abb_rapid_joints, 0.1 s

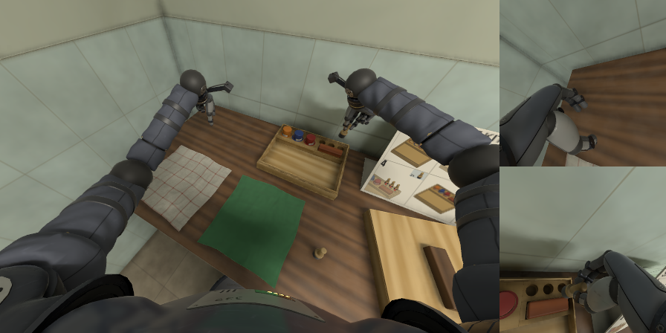R joints 81 39 -77 73 44 -93 86, 677 -344 168, 0 0 -100, 55 -83 0, 8, tips 15 33 124, 24 57 125, 6 56 126, -10 43 56, -22 41 51. L joints 58 20 -35 74 22 -86 35, 710 209 155, 1 0 -100, -98 -20 -1, 51, tips 15 -14 124, 24 -79 125, 7 -80 126, -10 -40 66, -21 -40 59. Torso joints 679. Base. Head 4 52. Camera 125 5 584, 61 4 -79, 7 -100 0
T_ROB_R: MoveAbsJ [80.5,38.8,-76.5,72.8,43.8,-93.5,86.5], vmax, fine, tool0;
T_ROB_R: g_MoveTo 8.5;
T_ROB_R: Set_thumb [14.6,32.8,124.1];
T_ROB_R: Set_index [23.5,56.8,124.9];
T_ROB_R: Set_middle [5.7,55.8,125.7];
T_ROB_R: Set_ring [-9.7,43.2,55.9];
T_ROB_R: Set_little [-21.6,41.4,51.2];
T_ROB_L: MoveAbsJ [58.0,19.8,-34.8,74.2,21.9,-85.6,35.1], vmax, fine, tool0;
T_ROB_L: g_MoveTo 50.6;
T_ROB_L: Set_thumb [15.5,-14.2,124.5];
T_ROB_L: Set_index [24.2,-79.4,125.4];
T_ROB_L: Set_middle [6.8,-80.1,125.8];
T_ROB_L: Set_ring [-10.1,-40.2,65.8];
T_ROB_L: Set_little [-21.2,-39.5,59.3];
Set_torso [679.3];
Set_base [0.0,0.0,0.0];
Set_head [4.0,52.0];

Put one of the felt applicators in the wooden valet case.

T_ROB_R: MoveAbsJ [78.9,35.7,-76.6,64.7,41.9,-93.7,90.8], vmax, fine, tool0;
T_ROB_R: g_MoveTo 0.0;
T_ROB_R: Set_thumb [15.5,40.8,121.4];
T_ROB_R: Set_index [22.6,52.5,123.4];
T_ROB_R: Set_middle [6.0,52.2,124.1];
T_ROB_R: Set_ring [-9.8,43.5,55.7];
T_ROB_R: Set_little [-20.9,40.6,51.9];
T_ROB_L: g_MoveTo 50.8;
T_ROB_L: Set_thumb [15.5,-14.3,124.5];
T_ROB_L: Set_middle [6.8,-80.2,125.8];
T_ROB_L: Set_little [-20.8,-39.6,59.4];
